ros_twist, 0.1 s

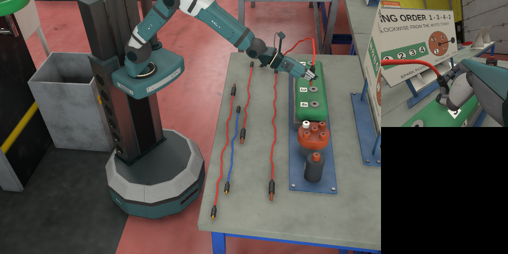R 748 276 162, 41 71 -58, 89 -44 10, 6, tips 17 32 107, 18 60 109, 7 45 62. Base. Camera 1319 -859 1029, -56 49 -67, 71 70 -8

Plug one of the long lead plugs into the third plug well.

twist: {linear: {x: 0.034, y: 0.028, z: -0.019}, angular: {x: 0.40, y: 0.03, z: -0.15}}
gripper: {position: 0.000}
thumb: {thumb_x: 0.000, thumb_y: 0.000, thumb_z: 0.000}
index: {index_x: 0.000, index_y: 0.000, index_z: 0.000}
middle: {middle_x: 0.000, middle_y: 0.000, middle_z: 0.000}
cmd_vel: {linear: {x: 0.000, y: 0.000}, angular: {z: 0.00}}
